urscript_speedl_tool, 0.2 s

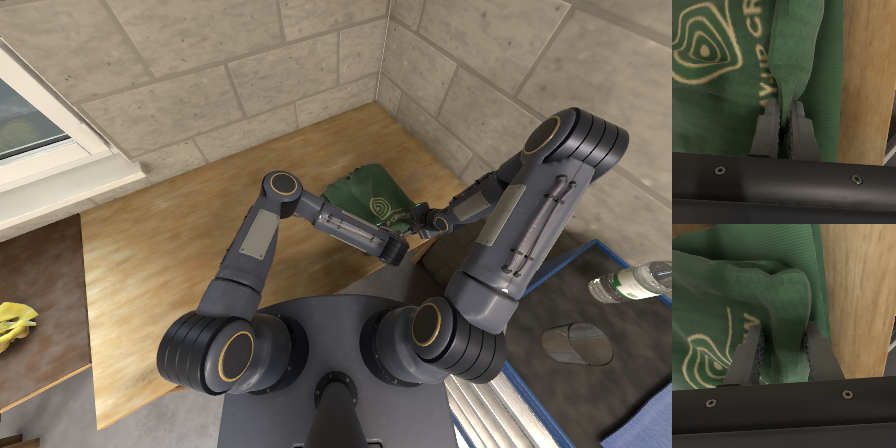R 257 764 430, -25 87 43, 43 50 -75, 34. L 159 763 376, 7 81 58, 43 50 -75, 7. Base. Head -2 61. Camera 1585, 0 88 48, 100 0 0

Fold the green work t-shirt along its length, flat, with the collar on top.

speedl(in_tool([-0.034, 0.003, 0.001, -0.01, -0.23, -0.01]), a=5) # right
rq_move(176) # right
speedl(in_tool([0.000, 0.000, 0.000, 0.00, 0.00, 0.00]), a=5) # left
rq_move(246) # left
set_base([0.000, 0.000, 0.00])
set_head([0.00, 0.00])
